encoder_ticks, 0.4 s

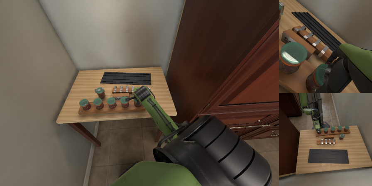R joints 4 19 116 -85 29, 488 -283 90, 3 -3 -100, 91 -42 4, 41, tips 14 7 124, 16 82 125, 6 45 63, -10 43 56. Torso joints 807. Base. Camera 110 -42 698, 53 -36 -77, -57 -82 0
2093,2261,3362,1084,2381,41,14,7,124,16,82,125,6,45,63,-10,43,56,807,0,0,2048

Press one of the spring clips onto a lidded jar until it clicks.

2097,2256,3350,1091,2379,27,17,43,118,18,52,120,6,45,63,-10,43,56,808,0,0,2048
